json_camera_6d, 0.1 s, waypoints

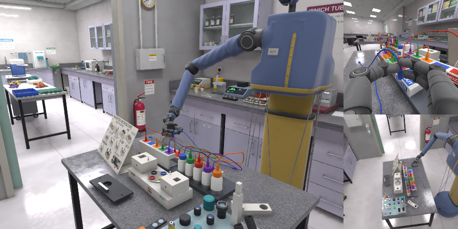R 9 127 1585, 15 32 -94, -99 8 -13, 1, tips 0 -14 158, 15 4 160, -15 14 161. Base. Camera 690, -1 -96 -27
{"arm": {"position": [0.009, 0.127, 1.585], "rotation": [-0.034, -0.946, -0.324, -0.988, 0.080, -0.131], "gripper": 0.001, "thumb": [0.000, -0.014, 0.158], "index": [0.015, 0.004, 0.160], "middle": [-0.015, 0.014, 0.161]}, "base": [0.000, 0.000, 0.000]}

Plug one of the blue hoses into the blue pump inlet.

{"arm": {"position": [-0.017, 0.155, 1.515], "rotation": [-0.050, -0.948, -0.313, -0.987, -0.002, 0.161], "gripper": 0.000, "thumb": [0.000, -0.007, 0.154], "index": [0.015, -0.001, 0.157], "middle": [-0.015, 0.006, 0.157]}, "base": [0.000, 0.000, 0.000]}
